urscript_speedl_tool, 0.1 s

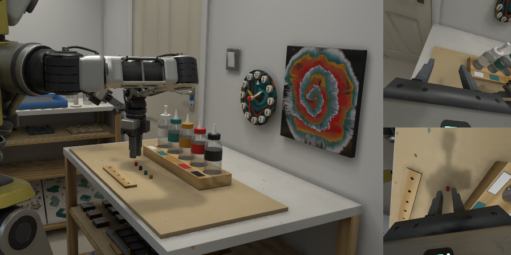R -172 393 1383, 0 100 0, 39 0 92, 22. L -258 275 1606, 71 57 40, 50 -1 -87, 61. Base. Camera 448, 1 21 98, 100 -3 0

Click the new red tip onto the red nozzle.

speedl(in_tool([-0.009, 0.004, 0.071, 0.00, 0.00, 0.00]), a=5) # right
rq_move(204) # right
speedl(in_tool([0.000, 0.000, 0.000, 0.00, 0.00, 0.00]), a=5) # left
rq_move(114) # left
set_base([0.000, 0.000, 0.00])
